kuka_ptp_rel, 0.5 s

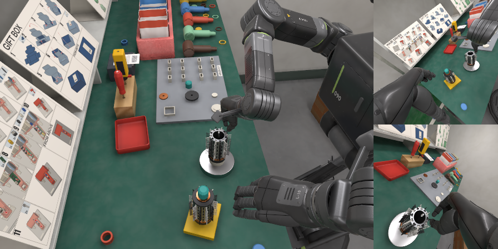R joints 117 -4 -108 78 -78 115 -26, 446 -12 177, 3 -7 -100, 15 -99 8, 1, tips 14 34 124, 16 55 126, 7 45 63, -10 43 56, -22 42 51. L joints 95 57 -47 79 101 -101 -5, 467 339 333, -11 -15 -98, -80 60 0, 96, tips 15 12 123, 21 -106 124, 4 -106 125, -13 -107 122, -28 -104 102. Torso joints 321. Base. Camera 654 557 840, -10 -67 -74, -98 18 -3

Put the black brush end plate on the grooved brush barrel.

R: PTP_REL {A1 4.96, A2 -0.73, A3 -1.92, A4 -2.06, A5 3.83, A6 -0.35, A7 -3.51}
R: GRIP(6.5)
R: SET_thumb({thumb_x 1.2, thumb_y 1.4, thumb_z 0.0})
R: SET_index({index_x -0.1, index_y 2.4, index_z 0.0})
R: SET_middle({middle_x 0.1, middle_y -1.6, middle_z 9.3})
R: SET_ring({ring_x 0.1, ring_y -3.1, ring_z 6.9})
R: SET_little({little_x 0.6, little_y -1.4, little_z 7.1})
L: PTP_REL {A1 0.01, A2 -0.07, A3 -0.03, A4 -0.12, A5 -0.04, A6 -0.01, A7 -0.05}
